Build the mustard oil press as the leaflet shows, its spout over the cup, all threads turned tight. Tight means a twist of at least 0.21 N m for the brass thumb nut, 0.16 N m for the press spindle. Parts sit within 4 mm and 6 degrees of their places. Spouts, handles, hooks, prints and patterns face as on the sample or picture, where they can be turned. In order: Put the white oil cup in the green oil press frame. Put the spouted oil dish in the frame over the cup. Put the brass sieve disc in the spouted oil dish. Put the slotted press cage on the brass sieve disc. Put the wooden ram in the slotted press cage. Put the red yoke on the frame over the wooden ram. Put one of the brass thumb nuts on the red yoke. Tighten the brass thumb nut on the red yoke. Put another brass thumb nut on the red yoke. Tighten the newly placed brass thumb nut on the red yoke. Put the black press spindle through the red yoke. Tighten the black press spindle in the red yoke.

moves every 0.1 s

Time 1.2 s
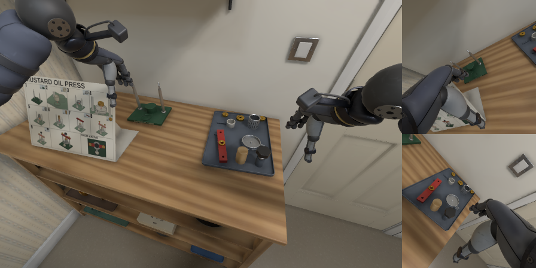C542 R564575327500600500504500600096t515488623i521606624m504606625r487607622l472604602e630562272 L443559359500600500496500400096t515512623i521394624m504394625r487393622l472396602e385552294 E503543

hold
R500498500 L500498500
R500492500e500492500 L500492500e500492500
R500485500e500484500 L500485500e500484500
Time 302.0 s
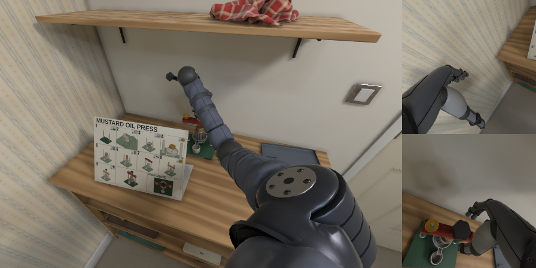C541 R499605419500600501549500587068t513505624i524587625m506588626r490542559l478540554e525601342 L365560269500600500574500432096t515512623i521394624m504394625r487393622l472396602e377553183 E453541

R506481477499488500500l500500503
R508485470500485500500i500502500r499501503l500500503
R509490467500484500500r500500502l500500502
R508492468500485500500r500500502e497520484
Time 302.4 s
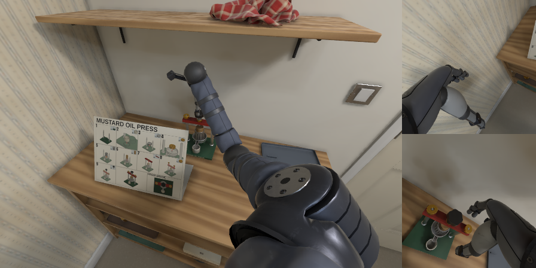C541 R501598408500600501531499595078t515500624i524593625m506593625r490542564l478540557e532605340 L365560269500600500574500432096t515512623i521394624m504394625r487393622l472396602e377553183 E453541

R506496473499488500500l500500501e469522478
R504499479499493500500r500499501l501500501e460517478
R502500488499497499500r500499501e472509485
R501500495
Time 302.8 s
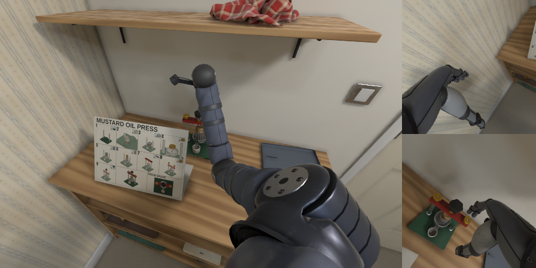C541 R504597399499600500520500598078t515500624i524593625m506593625r490541566l479540559e520612331 L365560269500600500574500432096t515512623i521394624m504394625r487393622l472396602e377553183 E453541

Rl500499501
R501500501500500500500
hold
hold
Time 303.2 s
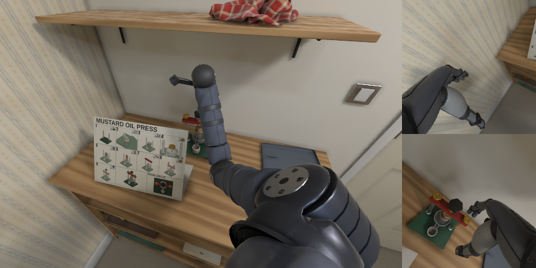C541 R504597399500600500519500598078t515500624i524593625m506593625r490540566l479539560e519612331 L365560269500600500574500432096t515512623i521394624m504394625r487393622l472396602e377553183 E453541

hold
hold
hold
hold
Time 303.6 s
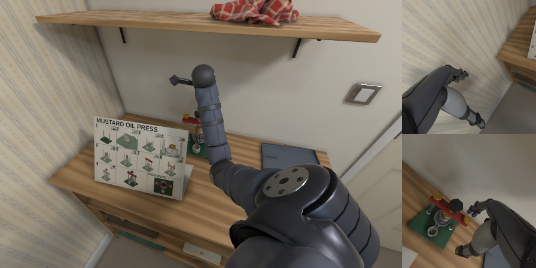C541 R504597399500600500519500598078t515500624i524593625m506593625r490540566l479539560e519612331 L365560269500600500574500432096t515512623i521394624m504394625r487393622l472396602e377553183 E453541

hold
hold
hold
hold
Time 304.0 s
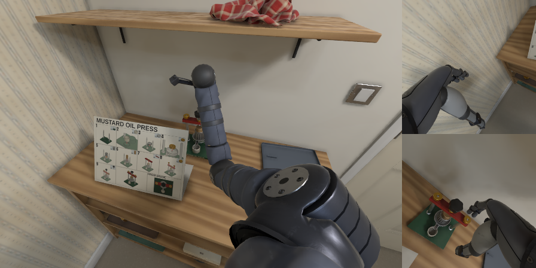C541 R504597399500600500519500598078t515500624i524593625m506593625r490540566l479539560e519612331 L365560269500600500574500432096t515512623i521394624m504394625r487393622l472396602e377553183 E453541

hold
hold
hold
hold
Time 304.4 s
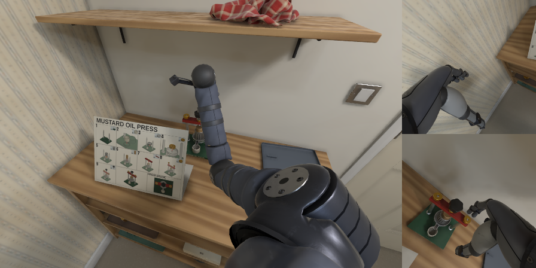C541 R504597399500600500519500598078t515500624i524593625m506593625r490540566l479539560e519612331 L365560269500600500574500432096t515512623i521394624m504394625r487393622l472396602e377553183 E453541

done
